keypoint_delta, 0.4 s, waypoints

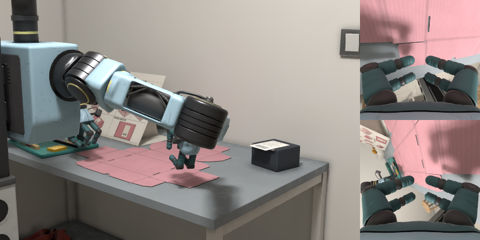R -20 395 1418, -47 60 65, 24 80 -56, 17, tips 19 -17 109, 19 17 109, -19 17 109, -19 -17 109. L -315 431 1625, 24 95 -22, 70 -32 -64, 17, tips 19 16 109, 19 -16 109, -19 -16 109, -19 16 109. Base. Camera 485, 0 20 98, 100 0 0

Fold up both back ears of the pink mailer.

R427497532521588415559563404t500500500i500500500m500500500r500500500 L476504518502499499508498493t500500500i500500500m500500500r500500500 B500500500
